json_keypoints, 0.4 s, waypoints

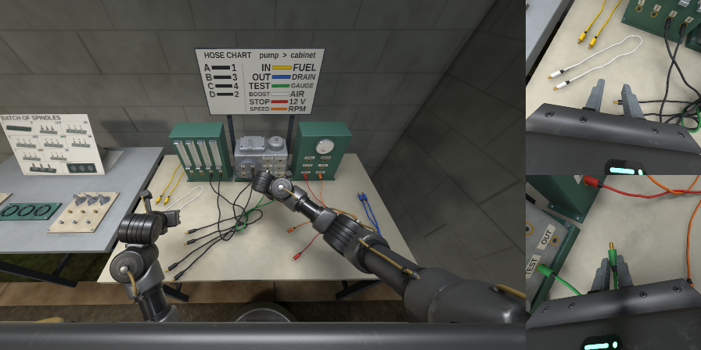R 604 -92 60, 36 -45 -82, -78 -63 0, 13. L 452 343 139, 61 18 -77, 18 -98 -8, 31. Base. Head 0 48. Camera 129 1 718, 67 0 -74, 0 -100 0
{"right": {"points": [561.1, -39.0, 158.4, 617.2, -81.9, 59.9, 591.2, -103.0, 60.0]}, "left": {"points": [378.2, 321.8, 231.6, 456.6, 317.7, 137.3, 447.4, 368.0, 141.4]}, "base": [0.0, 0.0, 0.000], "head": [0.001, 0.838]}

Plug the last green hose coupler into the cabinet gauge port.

{"right": {"points": [573.5, -123.1, 184.2, 640.7, -143.2, 86.4, 632.3, -161.3, 86.4]}, "left": {"points": [378.1, 321.2, 231.9, 456.5, 317.1, 137.6, 447.3, 367.4, 141.7]}}
